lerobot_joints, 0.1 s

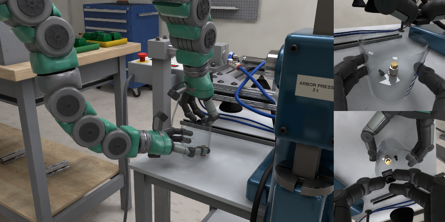R joints -14 20 3 14 0 17 -74, 819 -58 113, 26 9 -96, 11 99 12, 7, tips 0 -14 130, 12 13 131, -12 6 130. L joints -26 23 12 27 -12 -24 82, 823 -36 41, 93 -30 -23, -31 -95 0, 74, tips 0 49 145, 12 -42 147, -12 -42 147. Camera 191 -585 445, 65 68 -35, 72 -69 0
{"right_j1.pos": -13.8, "right_j2.pos": 19.7, "right_j3.pos": 2.6, "right_j4.pos": 13.7, "right_j5.pos": 0.1, "right_j6.pos": 16.7, "right_j7.pos": -73.5, "right_grip.pos": 5, "right_thumb_x.pos": 0.0, "right_thumb_y.pos": -14.4, "right_thumb_z.pos": 129.6, "right_index_x.pos": 11.5, "right_index_y.pos": 12.8, "right_index_z.pos": 131.1, "right_middle_x.pos": -11.5, "right_middle_y.pos": 6.0, "right_middle_z.pos": 129.7, "left_j1.pos": -26.1, "left_j2.pos": 22.7, "left_j3.pos": 11.8, "left_j4.pos": 26.6, "left_j5.pos": -12.0, "left_j6.pos": -23.7, "left_j7.pos": 82.1, "left_grip.pos": 59, "left_thumb_x.pos": 0.0, "left_thumb_y.pos": 49.2, "left_thumb_z.pos": 145.2, "left_index_x.pos": 11.5, "left_index_y.pos": -41.9, "left_index_z.pos": 146.6, "left_middle_x.pos": -11.5, "left_middle_y.pos": -42.0, "left_middle_z.pos": 146.7}

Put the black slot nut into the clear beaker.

{"right_j1.pos": -15.3, "right_j2.pos": 20.4, "right_j3.pos": 4.2, "right_j4.pos": 12.8, "right_j5.pos": 3.6, "right_j6.pos": 17.3, "right_j7.pos": -82.6, "right_grip.pos": 2, "right_thumb_x.pos": 0.0, "right_thumb_y.pos": -12.3, "right_thumb_z.pos": 128.3, "right_index_x.pos": 11.5, "right_index_y.pos": 8.9, "right_index_z.pos": 129.1, "right_middle_x.pos": -11.5, "right_middle_y.pos": 6.2, "right_middle_z.pos": 129.8, "left_j1.pos": -26.1, "left_j2.pos": 22.7, "left_j3.pos": 11.8, "left_j4.pos": 26.5, "left_j5.pos": -12.1, "left_j6.pos": -23.7, "left_j7.pos": 82.2, "left_grip.pos": 47, "left_thumb_x.pos": 0.0, "left_thumb_y.pos": 43.2, "left_thumb_z.pos": 145.1, "left_index_x.pos": 11.5, "left_index_y.pos": -36.4, "left_index_z.pos": 146.3, "left_middle_x.pos": -11.5, "left_middle_y.pos": -36.4, "left_middle_z.pos": 146.5}
